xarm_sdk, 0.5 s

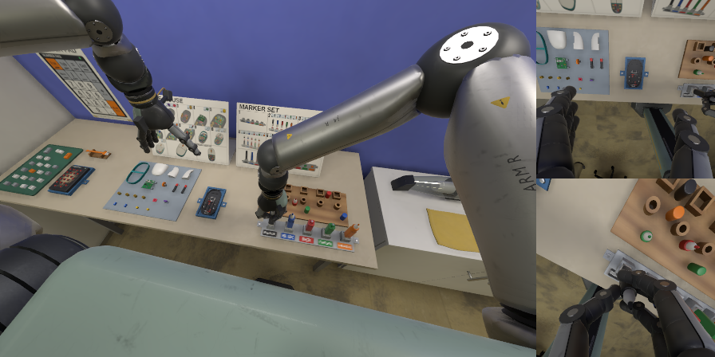R 393 62 121, 1 0 -100, 62 -78 1, 17, tips 0 -15 143, 23 -1 143, 0 20 147, -23 -3 143. L 447 378 329, 0 0 -100, 0 -100 0, 126, tips 0 76 145, 23 -74 147, 0 -74 147, -23 -74 147. Base. Camera 126 18 709, 57 12 -81, 21 -98 0
right.set_servo_cartesian([392.8, 61.7, 121.2, 179.6, -0.4, 38.7])
right.set_gripper_position(116)
right.move_thumb(0.0, -14.7, 143.2)
right.move_index(23.0, -1.4, 143.1)
right.move_middle(0.0, 20.2, 147.1)
right.move_ring(-23.0, -2.9, 142.7)
left.set_servo_cartesian([446.8, 378.3, 329.0, -179.8, -0.1, 0.0])
left.set_gripper_position(850)
left.move_thumb(0.0, 75.7, 144.9)
left.move_index(23.0, -74.0, 146.6)
left.move_middle(0.0, -74.0, 146.6)
left.move_ring(-23.0, -74.0, 146.6)
base.move(0.0, 0.0, 0.0)

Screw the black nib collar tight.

right.set_servo_cartesian([392.8, 61.3, 119.6, 179.7, -0.7, -21.5])
right.set_gripper_position(15)
right.move_thumb(0.0, -4.5, 139.0)
right.move_index(23.0, -0.7, 142.5)
right.move_middle(0.0, 4.4, 142.0)
right.move_ring(-23.0, -3.2, 142.5)
left.set_servo_cartesian([446.7, 378.3, 329.0, -179.8, -0.1, 0.0])
base.move(0.1, 0.1, 0.0)
